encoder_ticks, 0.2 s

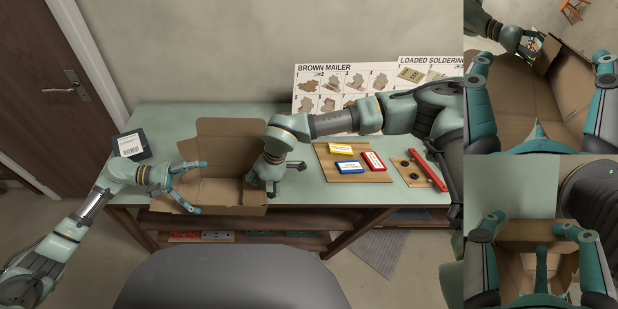R joints 93 28 -115 110 -117 74 93, 445 -99 912, 2 6 -100, -85 52 1, 57, tips 0 -71 149, 26 15 146, -7 6 124. L joints 21 36 -26 95 -87 80 137, 440 96 954, 1 -98 -18, -83 9 -54, 142, tips 0 91 142, 74 -43 144, -87 -51 135. Torso joints 428. Base. Head 0 49. Camera 98 4 1461, 66 0 -75, 0 -100 0
3111,2367,737,3296,719,2893,3107,57,0,-71,149,26,15,146,-7,6,124,2286,2456,1755,3125,1061,2961,3608,142,0,91,142,74,-43,144,-87,-51,135,428,0,0,2048,2049,2601

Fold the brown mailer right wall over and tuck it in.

3083,2433,769,3308,753,2833,3068,78,0,-76,147,26,15,146,-31,18,147,2288,2454,1754,3123,1061,2962,3607,142,0,89,143,75,-43,144,-83,-48,138,427,0,0,2048,2049,2601
